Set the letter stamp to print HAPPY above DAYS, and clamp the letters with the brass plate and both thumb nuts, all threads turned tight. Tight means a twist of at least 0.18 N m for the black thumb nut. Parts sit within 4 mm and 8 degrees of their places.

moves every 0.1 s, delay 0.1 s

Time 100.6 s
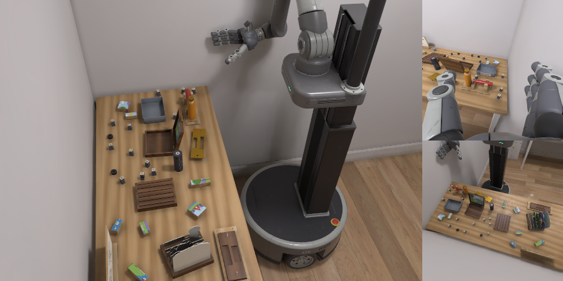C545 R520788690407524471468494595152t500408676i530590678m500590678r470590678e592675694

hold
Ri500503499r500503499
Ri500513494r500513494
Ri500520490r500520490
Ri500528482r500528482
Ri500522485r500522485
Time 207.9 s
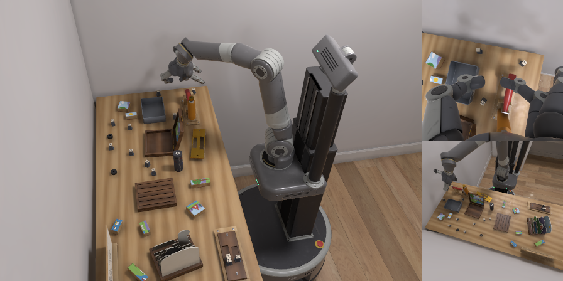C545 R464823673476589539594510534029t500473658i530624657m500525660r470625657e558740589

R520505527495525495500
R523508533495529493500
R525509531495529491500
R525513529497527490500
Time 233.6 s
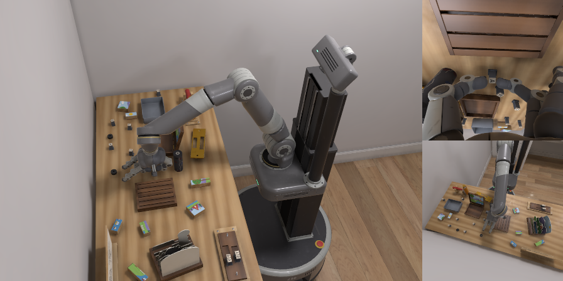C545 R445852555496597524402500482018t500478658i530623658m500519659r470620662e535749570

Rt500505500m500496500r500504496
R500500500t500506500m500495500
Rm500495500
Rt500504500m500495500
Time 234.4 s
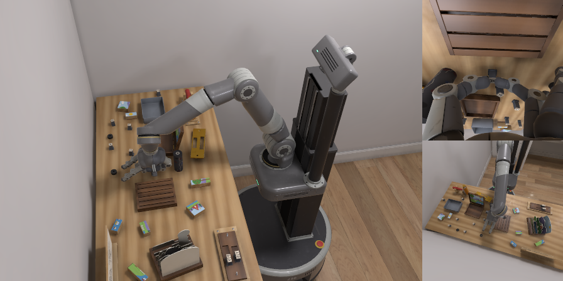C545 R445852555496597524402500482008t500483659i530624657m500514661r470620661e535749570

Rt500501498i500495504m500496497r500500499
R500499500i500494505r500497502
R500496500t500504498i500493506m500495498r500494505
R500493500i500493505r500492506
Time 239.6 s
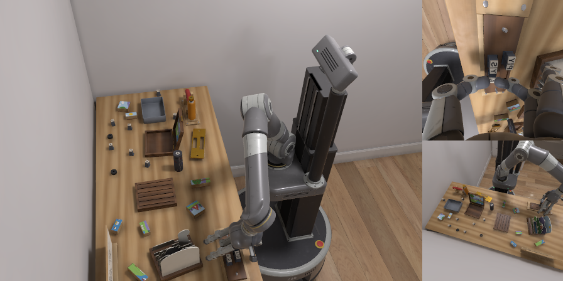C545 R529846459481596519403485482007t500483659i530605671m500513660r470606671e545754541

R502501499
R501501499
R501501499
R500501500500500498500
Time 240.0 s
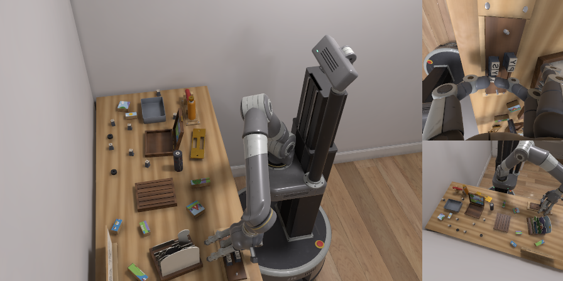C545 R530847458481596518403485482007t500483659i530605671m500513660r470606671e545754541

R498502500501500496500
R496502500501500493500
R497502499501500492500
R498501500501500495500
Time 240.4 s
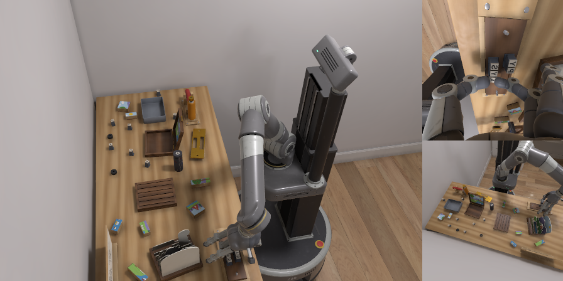C545 R529848458489597519402492482007t500483658i530605671m500513660r470606671e543755540

hold
hold
Rm500496498
Rt500501499m500499499
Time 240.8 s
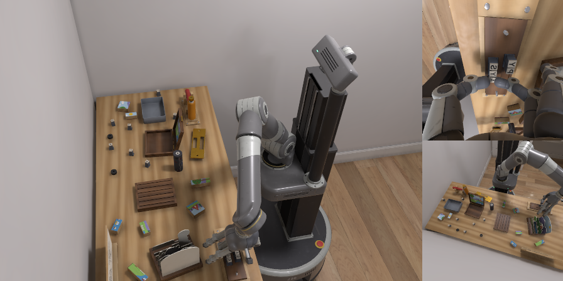C545 R529848458491598520402495481007t500483658i530605671m500513661r470606671e542756539

Rt500499500m500501500
Rt500497500m500502500
Rt500496500m500504500
Rt500491500i500507495m500510500r500507496
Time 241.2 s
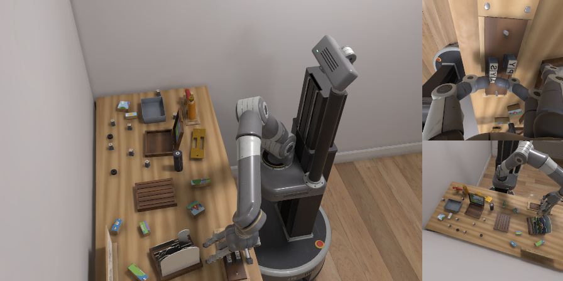C545 R529848458491598520402495481010t500482658i530605671m500515661r470606671e542756539

Ri500513491m500510500r500513492
Ri500515489m500507500r500514490
Ri500512491r500511491
Ri500508494
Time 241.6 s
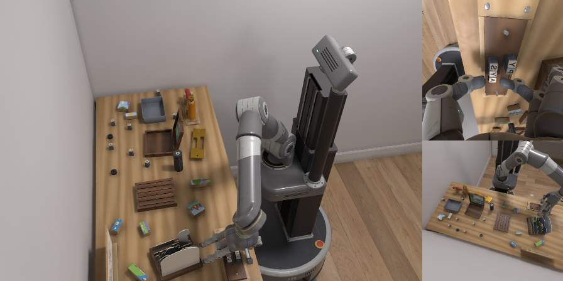C545 R529848458491598520402495481027t500474658i530618662m500524661r470618663e542756539

Rt500499500r500503497
Ri500502498
R500499500
R500494500r500505496
R500489500i500501499
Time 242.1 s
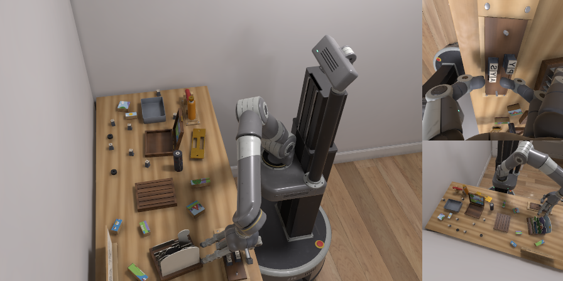C545 R529848458491598520402495481028t500473658i530624658m500524661r470615665e542756539

R500488501
R500489500r500505496
R500485500r500505496
R500478500499500500500r500504496
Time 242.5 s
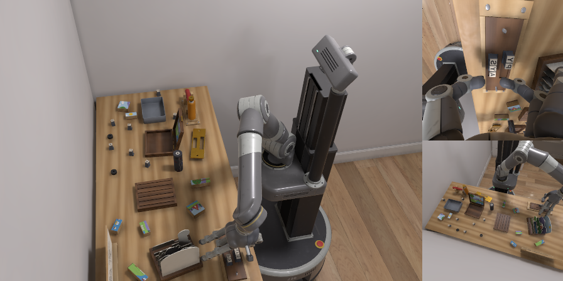C545 R529843458491598520402495481028t500473658i530625657m500524661r470621661e543755540

R498466501496501501500
R496456500492503502500r500503497
R493456500486509504500r500503497
R488464499481515505500
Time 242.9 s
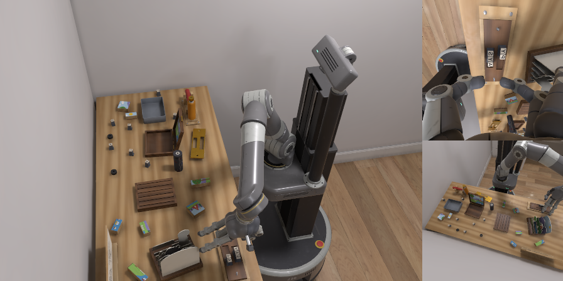C545 R528829458490599514402492484028t500473658i530625657m500524661r470621660e547751546

R484474500479519504500
R483483501479520503500
R482488503479521502500r500503497
R482490505478522501500
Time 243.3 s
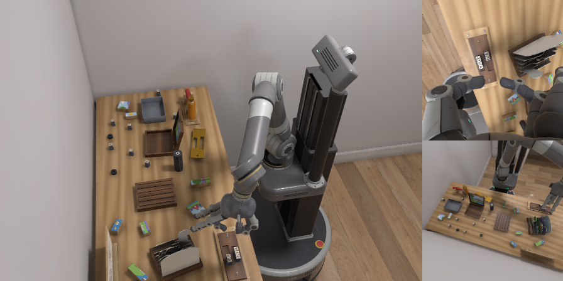C545 R522817457484598487402485514028t500473658i530625657m500524661r470621661e558742561

R482493508478521500500
R484496510479521500500r500503497
R484500514479521499500
R486505517478520498500r500503497
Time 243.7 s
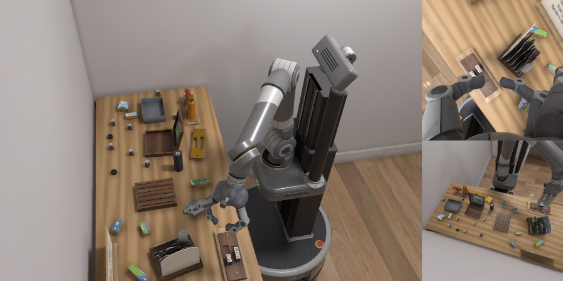C545 R514813459475590463413495549028t500473658i530625657m500524661r470619662e574738573

R487512520478519497500r500506494
R489518522480517497500
R491523521485513497500
R495525518490509498500
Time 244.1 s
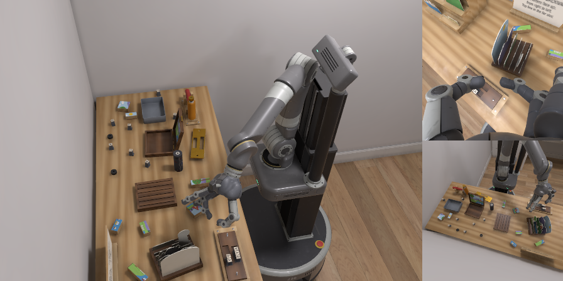C545 R508818467465576445431519570028t500473658i530625657m500524661r470619662e590738580

R497522512495506499500
R499516507498503500500r500506495
R500509503r500503497
R500505502r500503497
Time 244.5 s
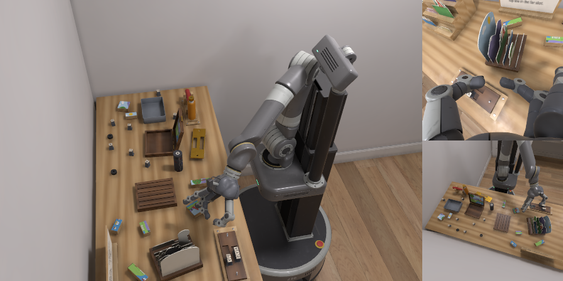C545 R506827473460571441439527574028t500473658i530625657m500524661r470620661e592738582

R500503501500500500500r500503497
R500503501
hold
hold
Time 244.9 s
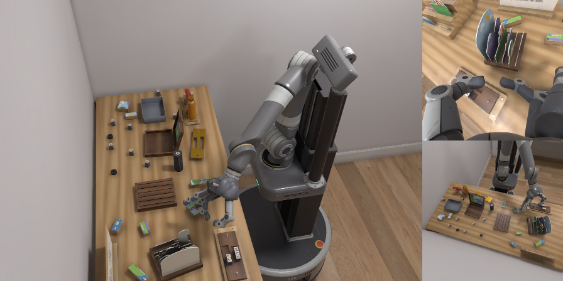C545 R506829474460571441439527574028t500473658i530625657m500524661r470624658e591738582

hold
B500500495
B500500482
R499500501 B500500464
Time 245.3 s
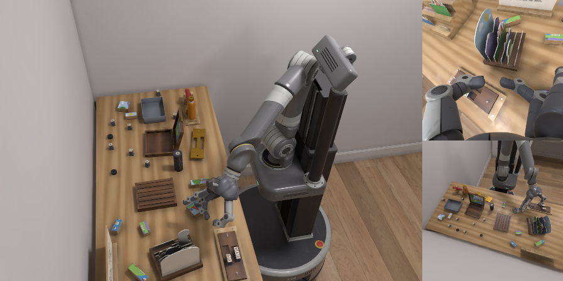C545 R505829475460571442440527575028t500473658i530625657m500524661r470624657e591738582

B500500450
R499500501 B500500442
R500500500500501500500 B500500441
B500500447
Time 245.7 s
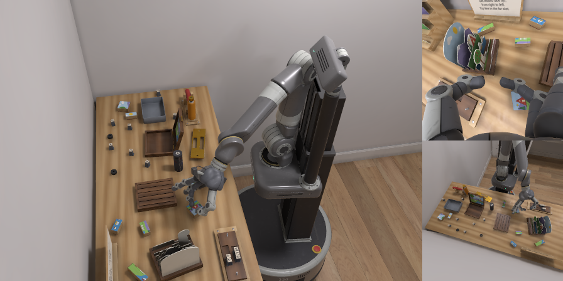C545 R488829490451571449452527584028t500473658i530625657m500524661r470624657e591738583

R500499500500500500500 B500500459
B500500476
R501500499
hold
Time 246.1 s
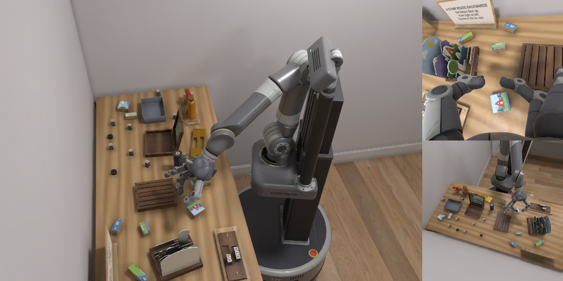C545 R479829502446571454462528588028t500473658i530625657m500524661r470624657e591738583

hold
hold
hold
R497498502500501500500
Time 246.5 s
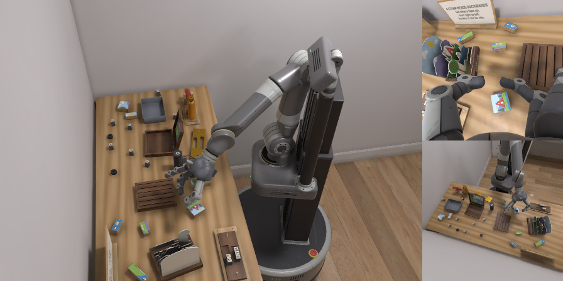C545 R479829502446571455462527588028t500473658i530625657m500524661r470624657e591738583

R493495504500502500500
R486491508500504499500
R478488514499507498500
R468487523497511497500
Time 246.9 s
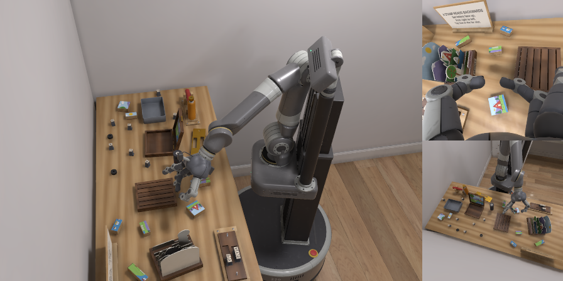C545 R475826504444571457466528590028t500473658i530625657m500524661r470624657e591738582

R459486531496515496500
R455488537495518497500
R456492541493519499500
R458495544492519501500
